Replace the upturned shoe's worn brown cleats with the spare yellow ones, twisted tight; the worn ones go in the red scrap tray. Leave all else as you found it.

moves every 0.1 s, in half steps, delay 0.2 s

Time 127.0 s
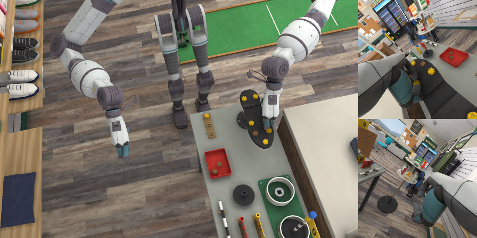C561 R419814385502593463516463408013t524535634i526582636m509554593e341795516 L569830425501600497517503599006t523462634i527425636m509445579e641758544

L500502500499558502500e507462488
L500502500500556500500
L500502500500556500500
L500502500499558502500
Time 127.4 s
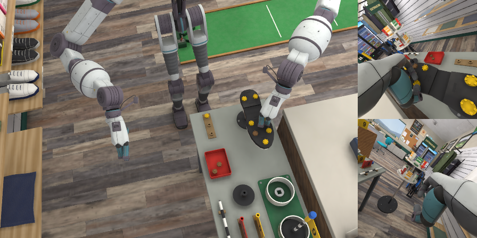C561 R419814385502593463516463408013t524535634i526582636m509554593e341795516 L568830425499600497558503581007t523462634i527425636m509445579e643751542

L500502500499558502500
L498502499500562500500e485506460
L498502499502572501500
L498502499502582501500e465514432
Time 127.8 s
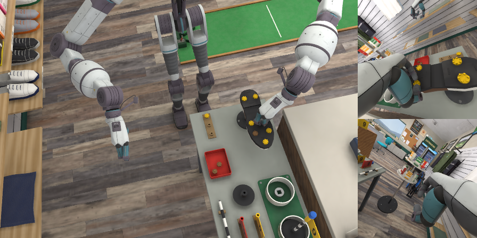C561 R419814385502593463516463408013t524535634i526582636m509554593e341795516 L568830426497600497587504549007t523462634i527425636m509445579e640752536

L498502499502590501500
L497504501501598498500e446510408
L497504501501600498500
L497504503503602499500e437498405
